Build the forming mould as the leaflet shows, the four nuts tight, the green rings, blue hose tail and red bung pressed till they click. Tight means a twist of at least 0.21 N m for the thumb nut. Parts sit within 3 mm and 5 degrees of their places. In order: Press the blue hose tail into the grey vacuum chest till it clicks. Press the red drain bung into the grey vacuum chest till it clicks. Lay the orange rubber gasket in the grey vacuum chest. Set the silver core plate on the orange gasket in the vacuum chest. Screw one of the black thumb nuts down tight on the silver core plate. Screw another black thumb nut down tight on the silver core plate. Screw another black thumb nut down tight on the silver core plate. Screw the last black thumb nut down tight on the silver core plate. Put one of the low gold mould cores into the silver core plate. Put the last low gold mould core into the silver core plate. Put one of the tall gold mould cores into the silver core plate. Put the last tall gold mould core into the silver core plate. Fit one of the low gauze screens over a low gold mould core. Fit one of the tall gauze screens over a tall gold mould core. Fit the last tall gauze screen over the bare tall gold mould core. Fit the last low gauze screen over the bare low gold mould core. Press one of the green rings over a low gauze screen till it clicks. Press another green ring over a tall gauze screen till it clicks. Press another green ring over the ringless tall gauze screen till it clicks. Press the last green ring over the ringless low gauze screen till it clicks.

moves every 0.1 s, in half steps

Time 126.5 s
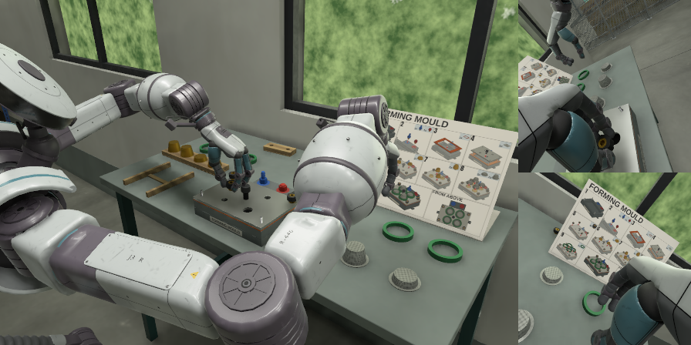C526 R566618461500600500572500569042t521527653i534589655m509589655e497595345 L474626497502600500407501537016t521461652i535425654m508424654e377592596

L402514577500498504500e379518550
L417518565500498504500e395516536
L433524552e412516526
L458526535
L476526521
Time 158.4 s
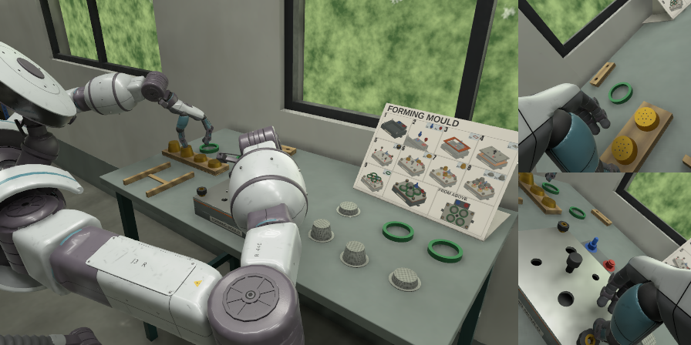C526 R504640482500600500535500594020t523544650i534584654m509584654e496600343 L436637604500600500410500457060t521482653i534402654m509402654e298602604

R484504464t494488502
R467504473500496500500t498487503
R460502488t501489503
R460502506500496500500t504493502
R468500522t506497501
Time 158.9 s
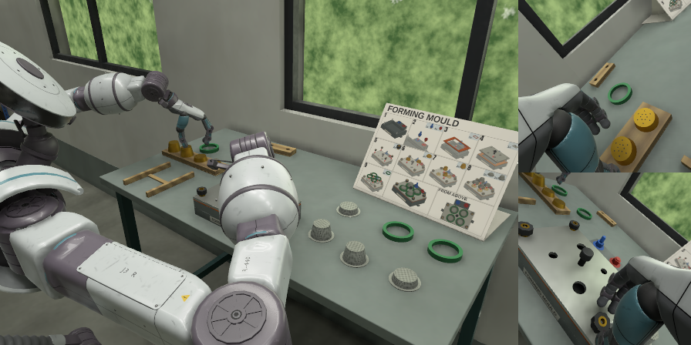C526 R498640477500600500533500595037t514527654i534584654m509584654e493601338 L436637603500600501410500457060t521482653i534402654m509402654e298602604

R480502534500496502500t507501500
R496502539t508505500
R514502537500498500500t506509499
R527500527500498500500t502513498
R538500512500496500500t497514498e505492506
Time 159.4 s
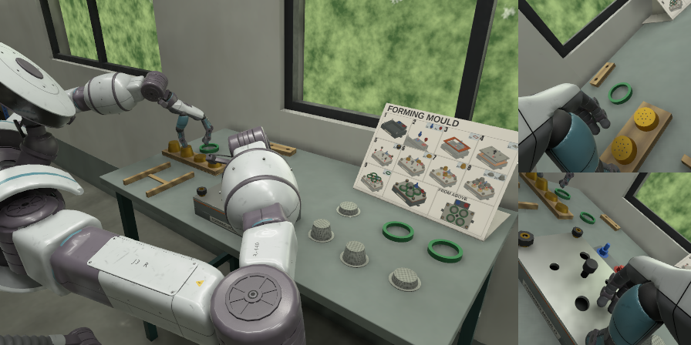C526 R497640485500600500531500595038t529526654i534584654m509584654e498601346 L436637603500600501410500457060t521482653i534402654m509402654e298602604

R540502496t493511498e497496494
R538502478502496498500e488504479
R524504463t489499500e478506464
R505502457500496500500t491494501
R485502459500496500500t494491502
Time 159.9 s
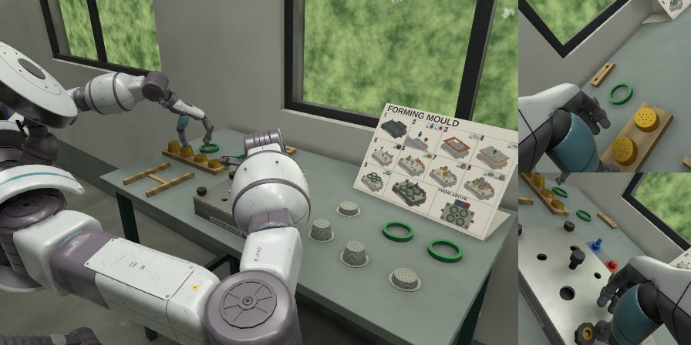C526 R504640480500600500528500596023t519541651i534584654m509584654e495600341 L437636603500600501410500457060t521482653i534402654m509402654e298601604

R468506469500496500500t498490502
R460500486500496500500t501491502
R458500507t504493502
R462500522500498500500t506497501
R476500537500496500500t506501500
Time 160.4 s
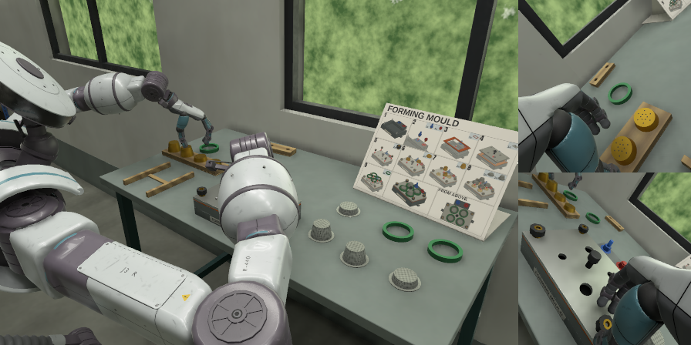C526 R496640477500600500526500597038t517526654i534584654m509584654e493601339 L436637603500600501410500457060t521482653i534402654m509402654e298602604

R493500543t505504500
R513500543t504507499
R530502535500498500500t501509499
R542502517500496500500t498509498e509498513
R548500497t495506499e497494492
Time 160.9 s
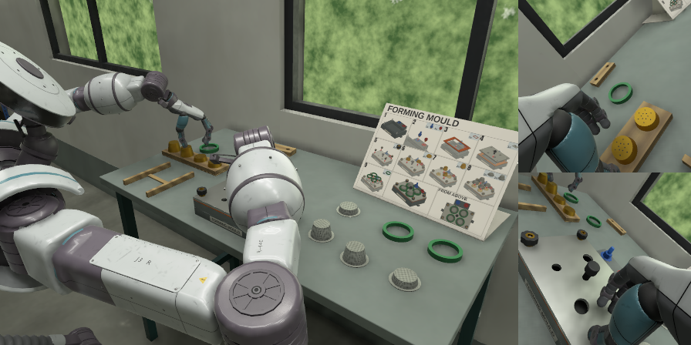C526 R498640486500600500523500597031t528533653i534584654m509584654e498601348 L436637604500600501410500457060t521482653i534402654m509402654e298602604

R542500475500496500500t493502499
R530500461502496500500t492497500
R507504453t494495501
R487504455500498500500t497491502
R468500467500496500500t499493501
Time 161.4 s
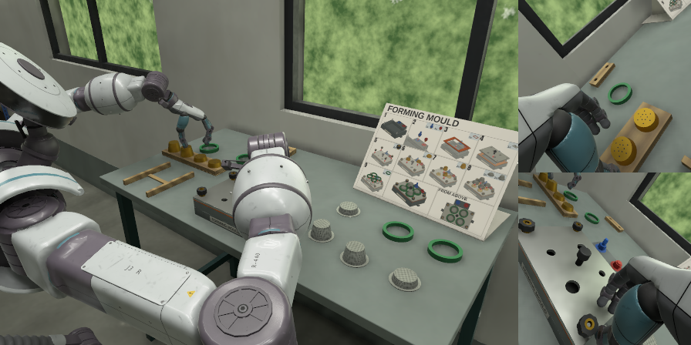C526 R503640478500600500521500598030t518534653i534584654m509584654e493601339 L436637603500600500410500457060t521482653i534402654m509402654e298602604

R458500483t501495501
R456500505500496500500t502497501
R462500522t503499500
R476500537t503502500
R493500545498498502500
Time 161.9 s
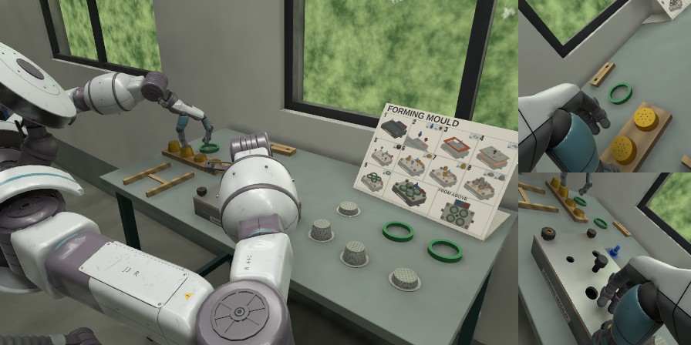C526 R494640479500600500518500598038t521526654i534584654m509584654e494601340 L436637603500600501410500457060t521482653i534402654m509402654e298602604

R513500543500496500500t501506499
R530500535500496500500t500506499e520496534
R542502517t497507499e510496515
R550502499500498500500e500500500
R544502477500496500500t493499500e487500477
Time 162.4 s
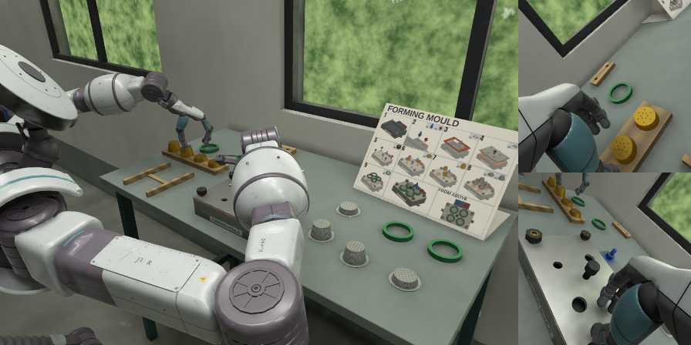C526 R500640486500600500516500599026t525538652i534584654m509584654e498601348 L436637603500600500410500457060t521482653i534402654m509402654e298603604

R530500461t494496500e480500466
R509502453502496500500t496495500
R489504453t498492501
R472498465500496500500t500493501
R461500472t502495501
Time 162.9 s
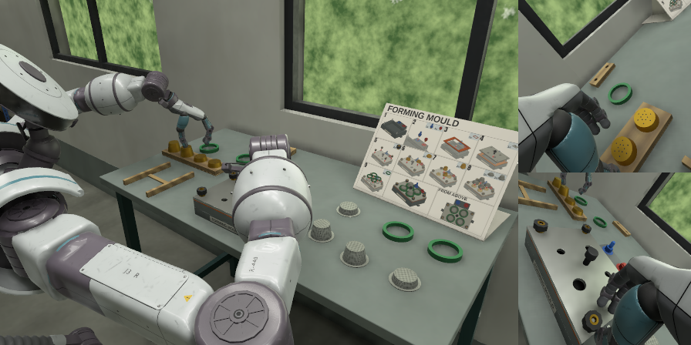C526 R501640476500600500513500599033t518531653i534584654m509584654e493602338 L436637603500600500410500457060t521482653i534402654m509402654e299603604

R472500485t503499501
R489500495500500500500
Rt502502500
hold
Rt501503500i500499500m500499500
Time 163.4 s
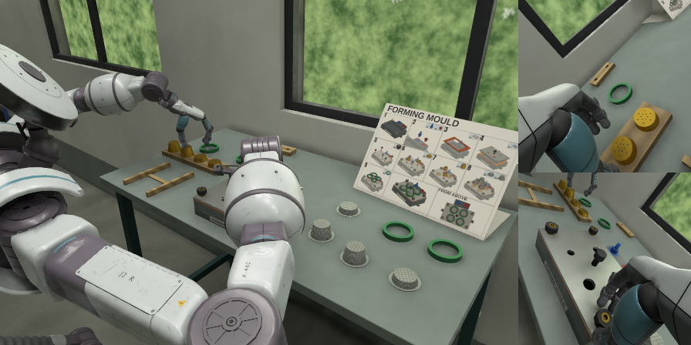C526 R498640474500600500512500599033t521531653i534584654m509584654e491602336 L436637603500600500410500457060t521482653i534402654m509402654e299603604

R500500498t500506500i500495500m500496500
R500500496500502500500t500509500i500492500m500492500
R500500496500514500500t500510500i500490500m500490500
R500500498500530500500t501503499i500500499m500501500
R500502500500550500500t502516494i498494497m500497497
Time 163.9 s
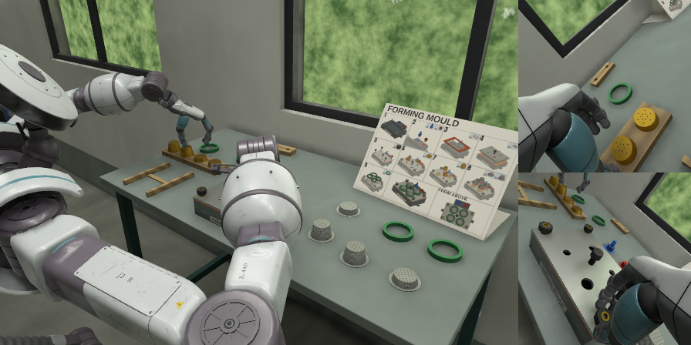C526 R497640474500600500522500597022t520537654i534579655m509578655e491602335 L436637603500600500410500457060t521482653i534402654m509402654e299603604

R500502500500566500500t504529489i497489495m499490494
R498500502500572500500t506533487i497485495m499486494e517490524
R500498502500574498500i498485495m499486494
R500498502500574498500t508533487i498483495m500484494
R500498504500576498500t509533487m500485494
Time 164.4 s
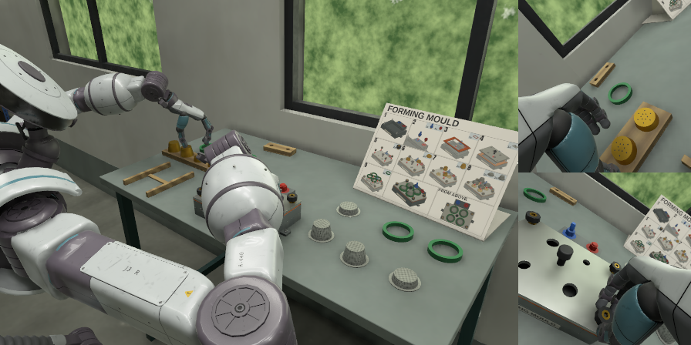C526 R497641474499600501574500567017t516540652i535578654m508577653e495600341 L436637603500600501410500457060t521482653i534402654m509402654e299603604

R502498504498576498500t511533487m500486494e545480580
R502498502498576498500
R502498502498576500500t515534487
R502498500496574500500e541486598
R504498500496562498500e531474581
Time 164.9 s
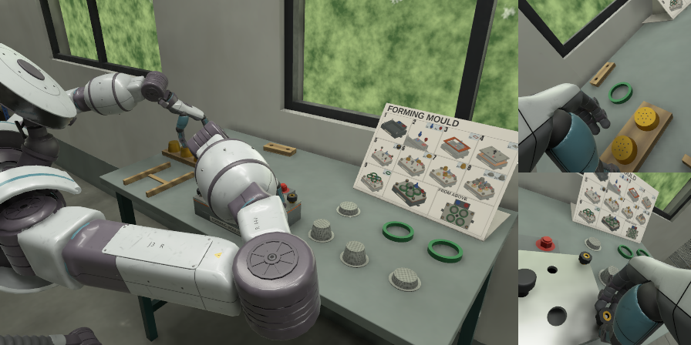C526 R497641475499600502600501509015t513541652i535575653m509579653e505597362 L436637603500600500410500457060t521482653i534402654m509402654e298602604

R504498498496546498500t517533487m499483493e518464558
R504498496498526498500
R503498494498512500500t520533486
R502500498500498500500
hold
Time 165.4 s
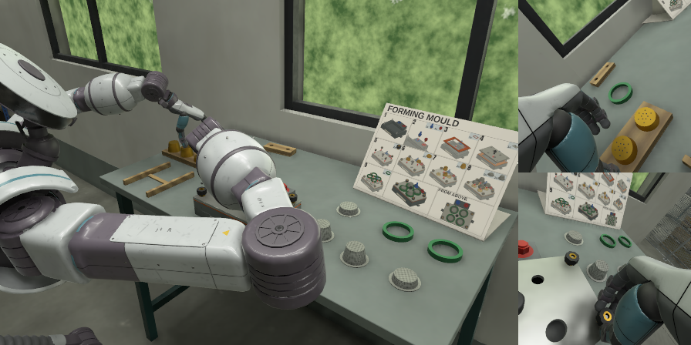C526 R497641475500600501600500491015t513541651i535574653m508579654e507593368 L436637603500600500410500457060t521482653i534402654m509402654e298602604

Rt521533486i496488495
R502500498
hold
R502500500500500500500
hold
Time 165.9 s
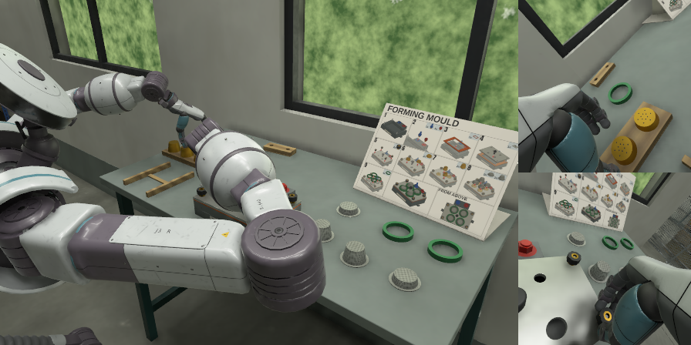C526 R497641475501600501600499493016t516540652i534574653m508579654e507593368 L436637603500600500410500457060t521482653i534402654m509402654e298603604

Rt520534486i496487495m499482492
hold
Rt515527491i497489496m500486494
Rt505511497i499496498m501494498
Rt499500500i501500500m501500500
Ri500501500m500501500
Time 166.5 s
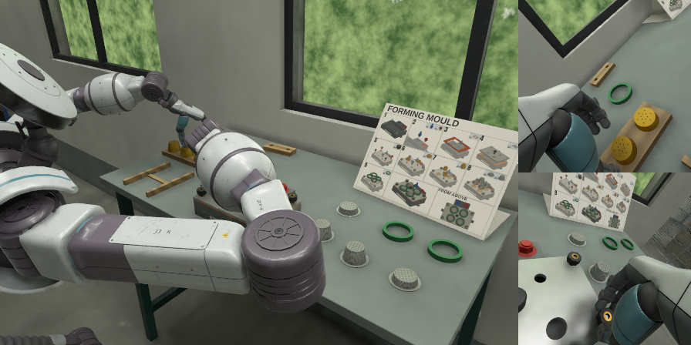C526 R497641475501600502600499493019t517539652i535575653m508580654e507593368 L436637603500600500410500457060t521482653i534402654m509402654e298603604

Rt500500499i500501500
Ri500501500m500501500
Rt500499499i500503500m500503500
Rt501499500i500504500m500503500
Rt501499500
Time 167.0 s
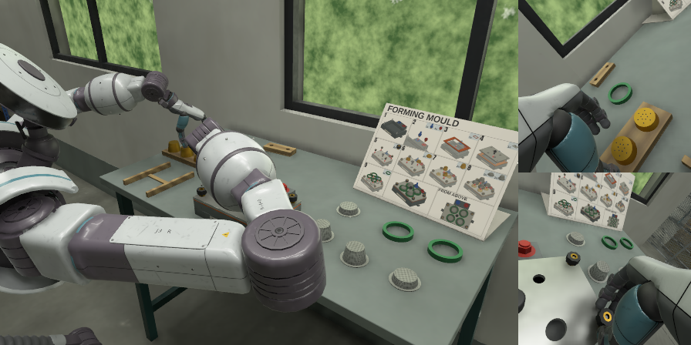C526 R497641475501600501600500492025t516536652i535579654m508583654e507593368 L436637603500600500410500457060t521482653i534402654m509402654e298603604

Rm500499500
Ri500499500
Rm500497500
hold
Rt500497500i500502500m500501500 L500502500
Rt502494501i499506501m501505500 L506514497
R500498500t503495501i499506501 L511528495
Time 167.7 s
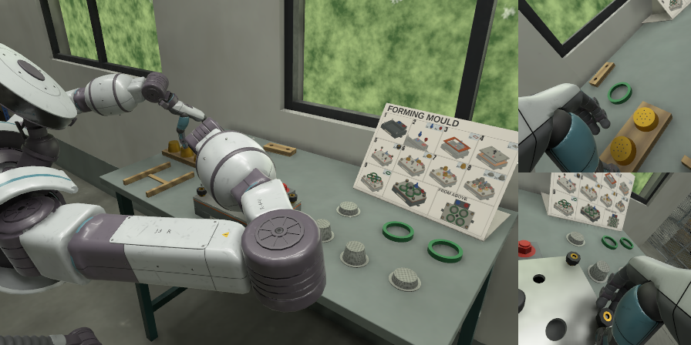C526 R497641475501600501600500492031t518532652i534583654m508584654e507593368 L437639603500600500410500457060t521482653i534402654m509402654e299603604

R500484500500502502500t504497501e498480500 L515538492e506508503
R500466498i500502500e494462499 L515538492e512510503
R500446498500502500500i500501500e494460499 L510536495
R500438498e494464503 L504536498
R500448500 L500534500
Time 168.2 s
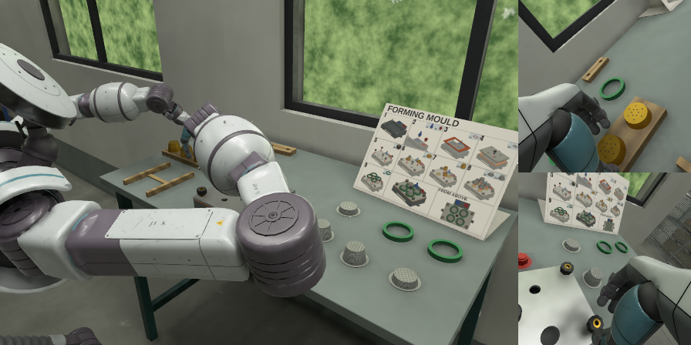C526 R497630475500600502600500491036t521530653i534586654m509586654e506586368 L439648602500600500410500457060t521482653i534402654m509402654e301605604

R502462500 L500526500
R502480500 L500516502
hold
hold
Lt500497500i500501500m500501500
Lt500493500i500505500m500505500
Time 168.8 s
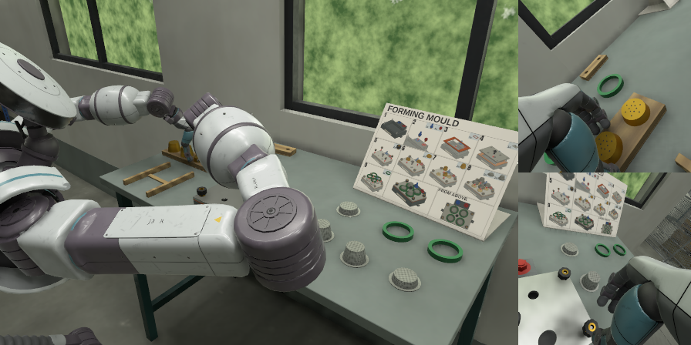C526 R497626475500600501600500491036t521530653i534586654m509586654e505584368 L440651602500600500410500457058t521481653i534403654m509402654e300606604

Lt500490500i500508500m500508500
Lt500489500i500510500m500510500
Lt500490500i500511500m500510500
Lt501502500i499500500m499500500
Lt501489498i499504499m499504498
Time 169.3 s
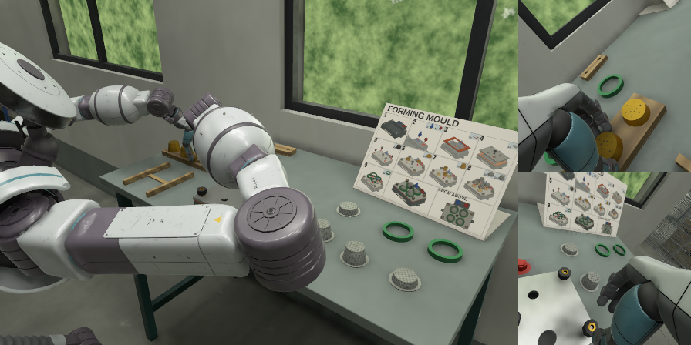C526 R497626475500600501600500491036t521530653i534586654m509586654e505584368 L440651602500600500410500457043t521475654i534411655m509410655e301606604

Lt503475493i498510497m499510496
Lt504463488i498517495m500516494
Lt503466489
Lt503465489i498519495m500518494
hold
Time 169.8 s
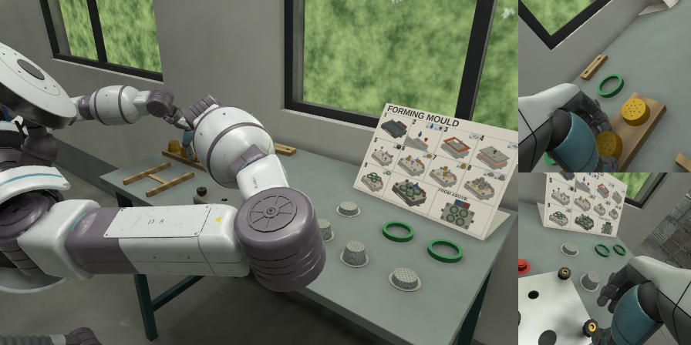C526 R497626475500600501600500491036t521530653i534586654m509586654e505584368 L440651602500600501410500457039t521471653i534412654m509411654e300606604

hold
R519492494500494500500t500498500i500502500m500502500 L500494500
R541484485500484500500t500495500i500506500m500505500 L500486500
R571474472500470500500t500491500i500509500m500509500 L500476498
R590468462500456500500t501490500i500510500m500510500 L500468498
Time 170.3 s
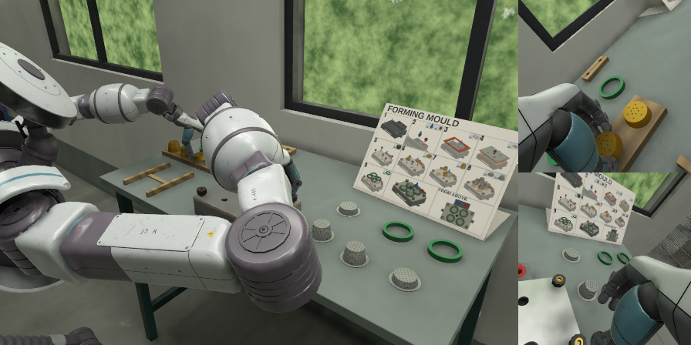C526 R507622471499600500600500506049t521524653i534593654m509593654e503586360 L439648602500600500410500457039t521471653i534412654m509412654e301606604

R600464457500446500500e452524397 L500456498
R600466459502438500500t500496500 L502448498
R602470461502436498500 L505444489500498500500
R604476460502438498500 L509446475500496500500
R599488463502448498500 L520452443500492502500e537478508
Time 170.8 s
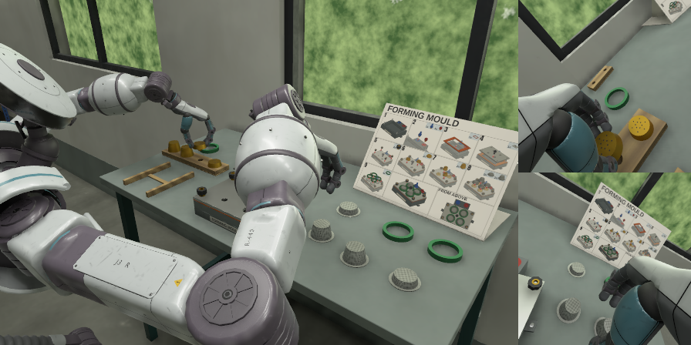C526 R533615461499600499583501555060t521518653i534598654m509598654e493592339 L441635598501600501411501455038t521471653i534412654m509412654e303603605

R585500467504460500500e483516470 L529462412498490502500e555476510
R560514475504474500500e485508477 L536472389498486502500e574476510
R535518486502484498500 L539476379500482500500e587476508
R511518495 L537486375500478500500e605476505
R504506500502498500500 L539490377500478502500e615474501
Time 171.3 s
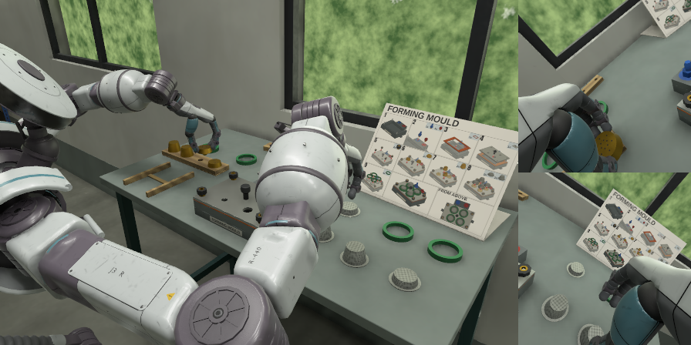C526 R544618457500600499572501569060t521518653i534598654m509598654e490595335 L449629570501600500419501442038t521471653i534412654m509412654e322597607

L539490377500476502500e628472494
R500500500 L541494375500474502500e639468485
L540496373500474502500e648468474
L538498373498474502500e651472463
L538502373498476502500e644442452
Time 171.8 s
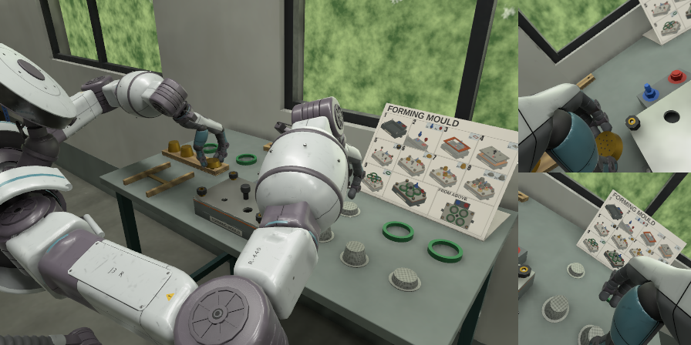C526 R544618457500600500572500569060t521518653i534598654m509598654e490595334 L459628538500600500434500425038t521471653i534412654m509412654e357590602

L539504375500478502500e628398436
L537506379500482502500e614378421
L534510388500484500500e606414422
L528516406500488500500e589446432
L522522427498492500500e569454436
